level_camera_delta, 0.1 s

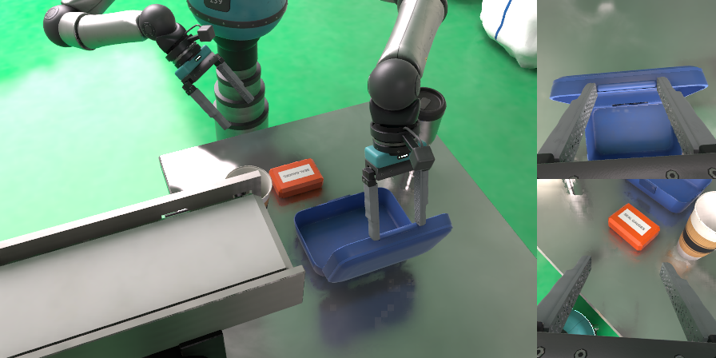R -68 755 826, 65 66 -37, -50 0 -87, 80. L 199 691 493, 13 92 -36, -94 0 -35, 69. Camera 883, 0 76 65, 100 0 0

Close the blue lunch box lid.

R500500500 L495497517498500499497
